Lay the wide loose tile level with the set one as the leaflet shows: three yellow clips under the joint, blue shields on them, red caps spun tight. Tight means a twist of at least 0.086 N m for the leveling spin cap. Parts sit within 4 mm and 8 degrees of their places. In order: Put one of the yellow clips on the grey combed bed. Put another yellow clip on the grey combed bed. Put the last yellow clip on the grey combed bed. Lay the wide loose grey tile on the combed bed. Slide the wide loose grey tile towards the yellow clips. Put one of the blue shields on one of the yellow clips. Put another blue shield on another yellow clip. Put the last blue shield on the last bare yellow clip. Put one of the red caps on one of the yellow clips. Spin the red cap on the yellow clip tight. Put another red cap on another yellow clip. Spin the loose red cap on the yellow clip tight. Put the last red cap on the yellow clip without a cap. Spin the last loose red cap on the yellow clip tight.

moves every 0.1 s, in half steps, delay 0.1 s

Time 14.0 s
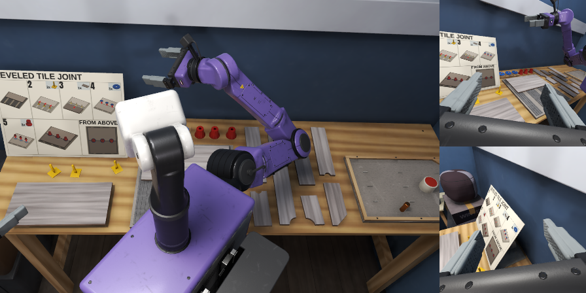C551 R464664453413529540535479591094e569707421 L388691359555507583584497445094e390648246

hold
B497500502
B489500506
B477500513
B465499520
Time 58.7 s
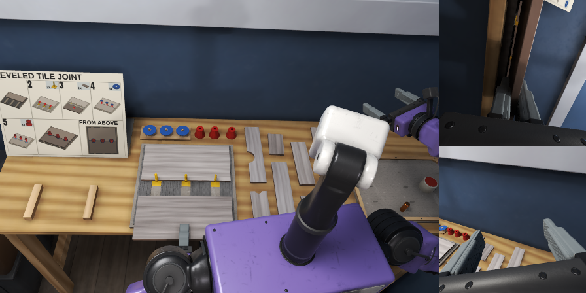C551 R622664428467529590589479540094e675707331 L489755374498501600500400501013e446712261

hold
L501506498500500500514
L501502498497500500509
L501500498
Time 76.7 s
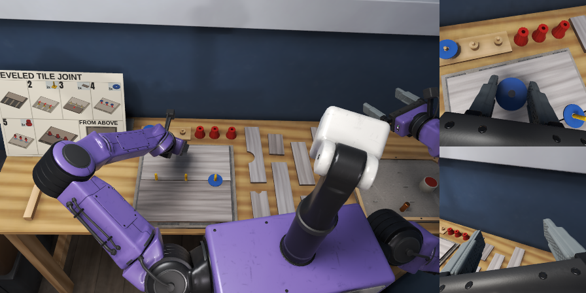C551 R622664428466529590589479540094e675707331 L482737437522580556593501463047e435644348

L538538406
L524534444501496498500
hold
hold
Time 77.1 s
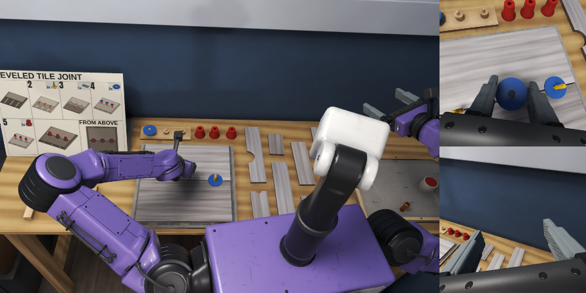C551 R622663428466529590589479540094e675707331 L488741421520580557594500466047e429647342

hold
hold
hold
L498510499
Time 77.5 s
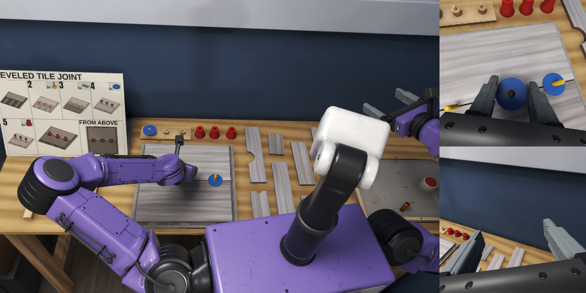C551 R622664428466529590589479540094e675707331 L489742419520580557594500466047e428649342

L498520499499500502500
L498534499
L498540499
L498546499
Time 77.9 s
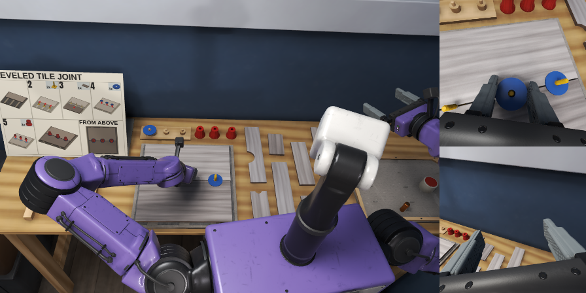C551 R622664428467529590589479540094e675707331 L489746419520580557594501466047e428650343

L498544499
L500534500
L500520500500498500514
L500508500500500500509
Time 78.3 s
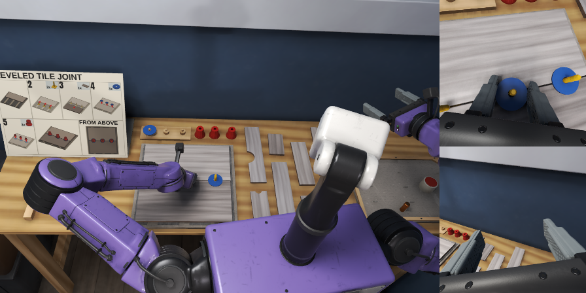C551 R622664428467529590589479540094e675707331 L489752419520580557594501466048e427655346

hold
hold
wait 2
L500466500
L496436505500498500503
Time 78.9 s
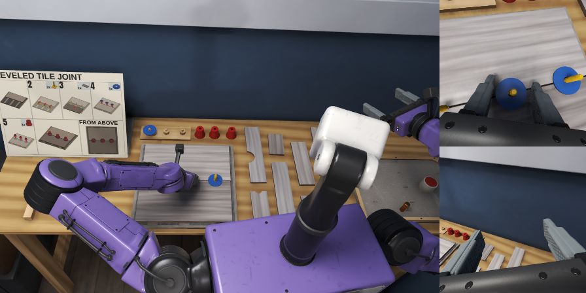C551 R622664428466529590589479540094e675707331 L489753419520580556594501466056e427656346

L478424529500490500500
L455438559500482500503
L429464589500472500500
L413484607501468498500
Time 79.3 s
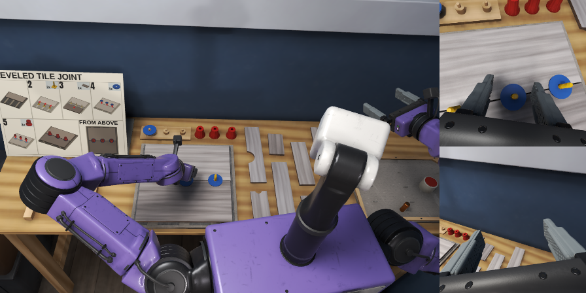C551 R622664428466529590589479540094e675707331 L486743422518580557595501470060e429649343

L406494615501466498500
L405498616501464498505
L404498615500464500500
L402500617500464500500
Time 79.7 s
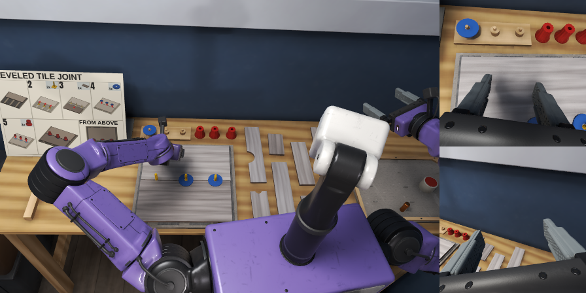C551 R622664428467529590589479540094e675707331 L473742439508580559599500487065e432648348

L402502617502464501500
L406506615502464501500
L423522605502470501500
L441534589500480500500
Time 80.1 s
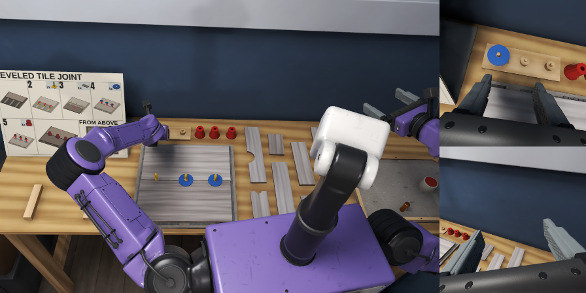C551 R622664428467529590589479540094e675707331 L458742457497580560600500506065e438652357

L465534559500488500500
L481522534
hold
hold
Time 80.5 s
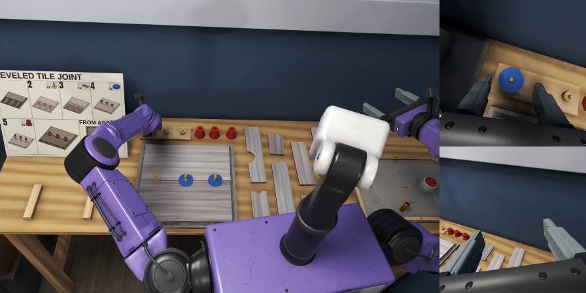C551 R622664428467529590589479540094e675707331 L451746469492580559599500515065e442659365

hold
hold
L498522514502500501494
L496540526502502501492
